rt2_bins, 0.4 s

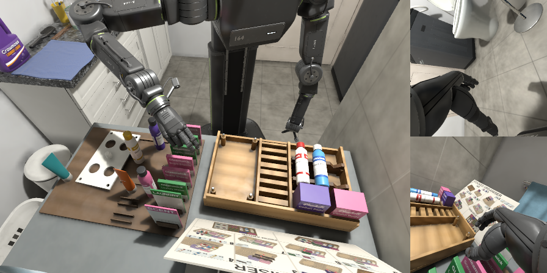R 446 -308 938, 28 35 -89, 91 19 36, 46, tips 13 10 104, 20 69 106, 5 69 105, -8 34 55, -18 33 50. L 83 318 392, -47 -15 -87, 25 -97 3, 81, tips 13 10 103, 18 -89 104, 3 -90 105, -11 -90 102, -24 -88 86. Base. Camera 822 -338 1428, -62 12 -78, 24 97 -4

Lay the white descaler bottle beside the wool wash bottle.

0 96 62 140 173 166 109 107 128 128 128 128 128 128 128 128 128 128 128 128 128 128 128 128 128 128 128 128 128 0 128 128 128 128 128 128 128 128 128 128 128 128 128 128 128 128 128 128
